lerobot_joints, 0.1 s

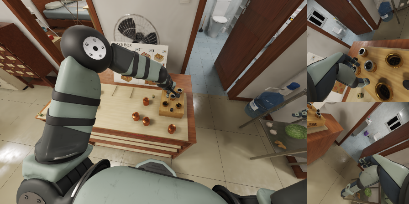R joints 157 1 -82 118 -66 -21 -30, 345 -462 287, 1 0 -100, 100 -4 1, 81, tips 13 -10 103, 18 89 104, 3 90 105, -11 90 102. L joints 131 -1 38 97 24 0 -13, 549 -14 130, 0 2 -100, -92 39 1, 29, tips 12 -10 105, 12 -67 105, 6 -36 60, -9 -34 53. Torso joints 711. Base. Head 11 54. Camera 125 10 614, 57 11 -81, 19 -98 0
{"right_j1.pos": 156.7, "right_j2.pos": 0.9, "right_j3.pos": -81.8, "right_j4.pos": 118.4, "right_j5.pos": -66.4, "right_j6.pos": -20.6, "right_j7.pos": -30.2, "right_grip.pos": 100, "right_thumb_x.pos": 12.5, "right_thumb_y.pos": -10.4, "right_thumb_z.pos": 103.3, "right_index_x.pos": 17.7, "right_index_y.pos": 89.0, "right_index_z.pos": 104.3, "right_middle_x.pos": 3.3, "right_middle_y.pos": 89.6, "right_middle_z.pos": 105.3, "right_ring_x.pos": -10.5, "right_ring_y.pos": 89.9, "right_ring_z.pos": 102.2, "left_j1.pos": 131.2, "left_j2.pos": -1.4, "left_j3.pos": 37.6, "left_j4.pos": 96.8, "left_j5.pos": 24.3, "left_j6.pos": 0.0, "left_j7.pos": -13.4, "left_grip.pos": 36, "left_thumb_x.pos": 12.3, "left_thumb_y.pos": -10.2, "left_thumb_z.pos": 104.7, "left_index_x.pos": 12.1, "left_index_y.pos": -66.8, "left_index_z.pos": 105.2, "left_middle_x.pos": 5.6, "left_middle_y.pos": -36.3, "left_middle_z.pos": 59.8, "left_ring_x.pos": -8.6, "left_ring_y.pos": -34.0, "left_ring_z.pos": 53.0, "t1.pos": 711.2, "forward.pos": 0.0, "left.pos": 0.0, "turn_left.pos": 0.0, "pan.pos": 10.7, "tilt.pos": 54.3}

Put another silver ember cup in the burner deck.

{"right_j1.pos": 156.7, "right_j2.pos": 0.8, "right_j3.pos": -81.7, "right_j4.pos": 118.3, "right_j5.pos": -66.4, "right_j6.pos": -20.6, "right_j7.pos": -30.1, "right_grip.pos": 100, "right_thumb_x.pos": 12.5, "right_thumb_y.pos": -10.3, "right_thumb_z.pos": 103.3, "right_index_x.pos": 17.8, "right_index_y.pos": 89.0, "right_index_z.pos": 104.3, "right_middle_x.pos": 3.3, "right_middle_y.pos": 89.6, "right_middle_z.pos": 105.3, "right_ring_x.pos": -10.6, "right_ring_y.pos": 89.9, "right_ring_z.pos": 102.2, "left_j1.pos": 134.2, "left_j2.pos": 7.7, "left_j3.pos": 34.7, "left_j4.pos": 106.0, "left_j5.pos": 22.2, "left_j6.pos": 4.1, "left_j7.pos": -18.2, "left_grip.pos": 36, "left_thumb_x.pos": 12.4, "left_thumb_y.pos": -9.9, "left_thumb_z.pos": 104.7, "left_index_x.pos": 12.2, "left_index_y.pos": -67.4, "left_index_z.pos": 105.2, "left_middle_x.pos": 5.6, "left_middle_y.pos": -36.5, "left_middle_z.pos": 61.4, "left_ring_x.pos": -8.6, "left_ring_y.pos": -33.3, "left_ring_z.pos": 55.3, "t1.pos": 710.8, "forward.pos": -0.1, "left.pos": 0.2, "turn_left.pos": 0.0, "pan.pos": 10.7, "tilt.pos": 54.3}
